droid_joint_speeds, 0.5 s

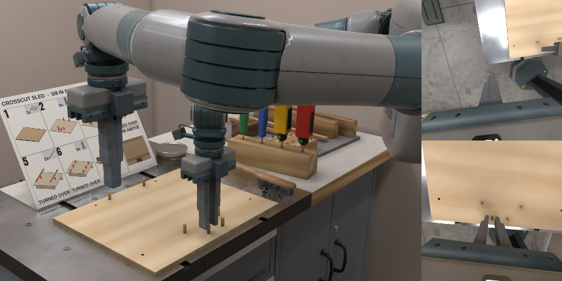R joints 80 17 -101 109 -104 80 129, 494 0 44, 0 0 -100, -57 -82 0, 18. L joints 102 47 -98 101 -82 89 21, 614 285 257, 0 0 -100, -53 -85 0, 0. Torso joints 809. Base. Camera 314 1114 624, 15 -93 -32, -99 -16 1

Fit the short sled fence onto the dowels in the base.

[0.20, 0.25, 0.12, 0.30, 0.21, 0.12, 0.00, 0.64, 0.00, 0.00, 0.00, 0.00, 0.00, 0.00, 0.01, 1.00, 0.003, 0.000, 0.000, 0.000]
